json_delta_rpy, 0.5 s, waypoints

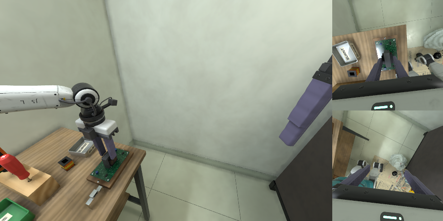R 336 -285 1157, 0 0 -100, 0 -100 0, 128. L 478 251 905, 0 0 -100, -28 -96 0, 40. Base. Camera 159 4 1324, 84 4 -54, 4 -100 0

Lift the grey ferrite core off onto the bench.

{"left": {"position": {"x": -0.1, "y": -0.4, "z": 0.1}, "grip": 0.00}, "base": {"forward": -0.1, "left": 0.0, "turn_left": 0.0}}
